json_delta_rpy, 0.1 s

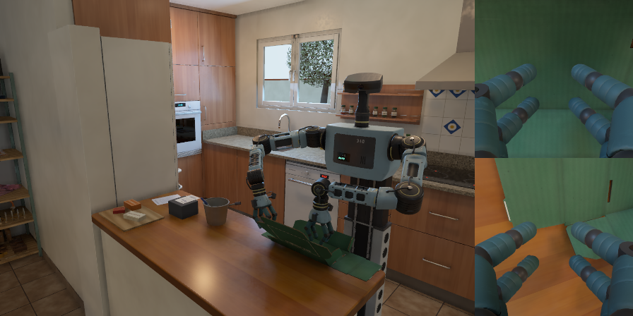R 477 -207 1005, 3 34 -94, 9 94 34, 30, tips 19 -23 131, 19 23 131, -19 23 131, -19 -23 131. L 416 24 998, 0 0 -100, 0 100 0, 30, tips 19 23 131, 19 -23 131, -19 -23 131, -19 23 131. Base. Camera 1491 662 1627, -67 -70 -23, -72 69 -1

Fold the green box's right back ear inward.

{"right": {"position": {"x": 18.0, "y": 1.0, "z": -6.1}, "rotation": {"roll": 0.4, "pitch": 0.0, "yaw": -1.8}}, "left": {"position": {"x": 0.2, "y": 0.5, "z": -10.1}}}
